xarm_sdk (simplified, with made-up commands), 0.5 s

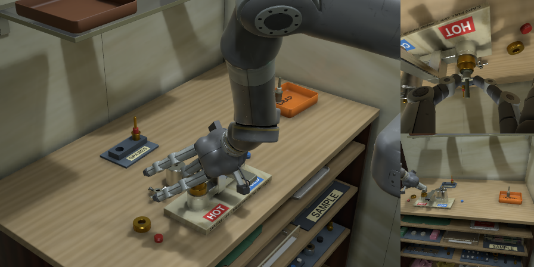R 576 61 116, 62 -17 -76, 34 94 7, 22, tips 0 -24 176, 30 124 157, 0 21 178, -30 125 156. Camera -88 923 860, 53 -68 -51, -79 -61 0
arm.set_servo_cartesian([576.4, 60.8, 115.7, 174.9, 40.1, 156.7])
arm.set_gripper_position(121)
arm.move_thumb(0.0, -23.6, 175.9)
arm.move_index(30.3, 124.4, 157.3)
arm.move_middle(0.0, 21.4, 178.3)
arm.move_ring(-30.3, 125.1, 156.4)

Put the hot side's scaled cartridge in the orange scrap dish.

arm.set_servo_cartesian([576.6, 61.3, 109.7, 174.9, 40.0, 156.8])
arm.set_gripper_position(37)
arm.move_thumb(0.0, -17.4, 175.5)
arm.move_index(30.3, 124.9, 157.2)
arm.move_middle(0.0, 13.7, 177.9)
arm.move_ring(-30.3, 126.0, 156.3)
